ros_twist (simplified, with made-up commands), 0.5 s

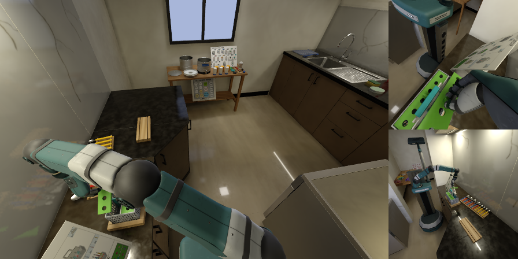R 347 515 243, 50 -23 -83, -87 -12 -49, 3, tips 16 38 125, 24 56 125, 9 55 125. Base. Camera 22 166 820, 72 -7 -69, -10 -100 0

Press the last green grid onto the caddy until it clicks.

twist: {linear: {x: 0.017, y: -0.006, z: -0.049}, angular: {x: -0.02, y: 0.04, z: 0.06}}
gripper: {position: 0.000}
thumb: {thumb_x: 0.000, thumb_y: 0.000, thumb_z: 0.000}
index: {index_x: 0.000, index_y: 0.000, index_z: 0.000}
middle: {middle_x: 0.000, middle_y: 0.000, middle_z: 0.000}
cmd_vel: {linear: {x: 0.000, y: 0.000}, angular: {z: 0.000}}
